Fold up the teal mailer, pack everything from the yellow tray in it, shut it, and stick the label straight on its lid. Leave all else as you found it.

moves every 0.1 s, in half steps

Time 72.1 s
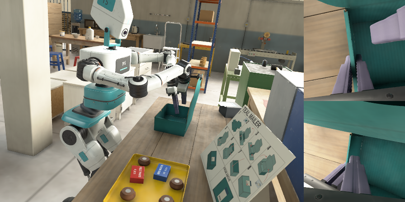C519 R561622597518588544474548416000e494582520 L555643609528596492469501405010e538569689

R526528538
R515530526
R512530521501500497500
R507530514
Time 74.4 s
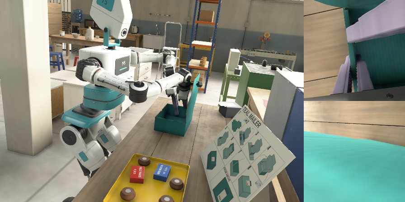C519 R565631605521583551475555420000e495589523 L555645609528596492469501405010e538570689

R491512477 L503500501
R488478465 L497482502
R482440456496500501530 L485456503
R462438434496500501500 L476422504498500501500
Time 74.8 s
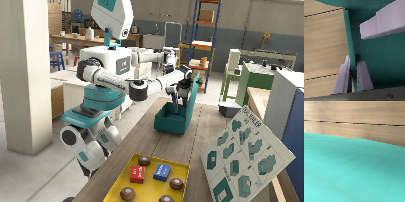C519 R563626598519586547474551418000e493585520 L554640610528596492469501405010e538568690

R442458409493502500500 L472404512499500503530
R428470399484504499500 L468404534501506502500
R419472400476506497540 L464418564502512503500
R416478402473506499540 L465440594502518506500
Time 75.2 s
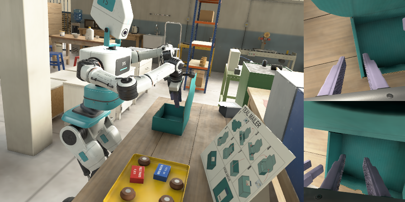C519 R548617577523590537472542414051e481580503 L547620617526596491465500406040e533559699

R416486398472508502523 L466462613504522509500
R416494395475510505500 L466472620506524508500e433512611
R418498394477510506500 L468472619506524508500e423514606
R419500393480510506500 L469474614506522508500
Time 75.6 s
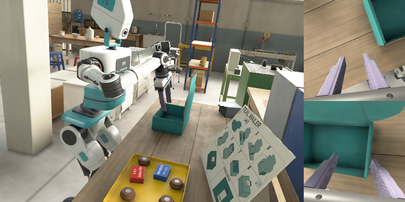C519 R532615557524595520466527410074e466575490 L540613640520597489451500413040e519562724

R419502393480510506500 L472478604506520508500
R417502392480510506500 L479484580505516507500
R418502394480510506500 L486488553503510505500
R424502399480510506500e412494478 L492494527504506502500
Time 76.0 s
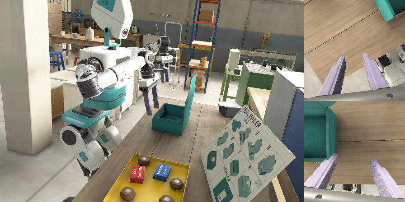C519 R514615534522598504459513410074e445574482 L535608659514598488439499420040e505567736

R432500411483508507500e419494485
R448500431487506506500e438498491
R466500453491504504500e459496497
R481500476e480498499
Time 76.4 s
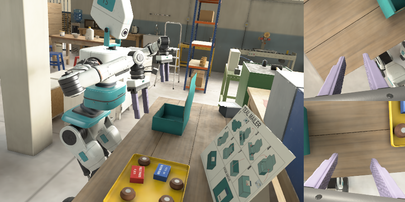C519 R500615516518598492453501412074e430573480 L534607661513599490438500422040e505567736

hold
R499502498
hold
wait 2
L498500501
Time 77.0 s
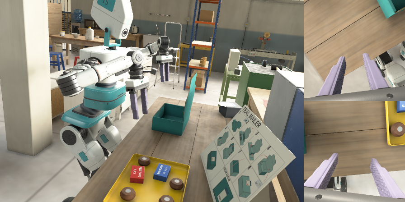C519 R499615515518598491453500412074e430574480 L534608661513599490438500422040e505567736

R498500501
hold
hold
hold
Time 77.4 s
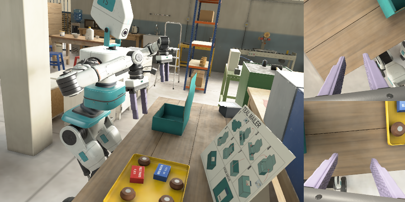C519 R499615515518598491453500412074e429574480 L534607662513599490438500422040e505567736

B504500505
B515500519
R503502501 B528501533
R506502501 B533501539
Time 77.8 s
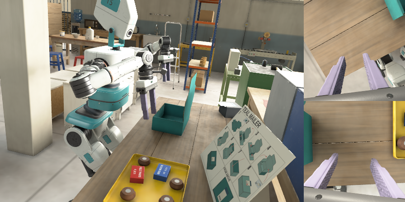C519 R514615518519598492459501409074e443574478 L539607666514599491444500417040e505567738

L501502502 B527501531
B513500515
R494498499 L497498499
hold
